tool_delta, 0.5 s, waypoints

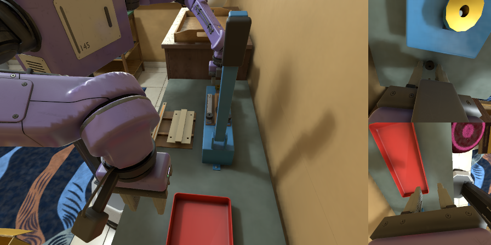R -80 339 159, 0 100 0, -99 0 13, 40. L 141 494 783, 0 100 0, -99 0 12, 35. Base. Camera 524, -3 67 74, 100 4 0

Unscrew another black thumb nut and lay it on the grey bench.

R500500500 L518499412500500595500 B500500500
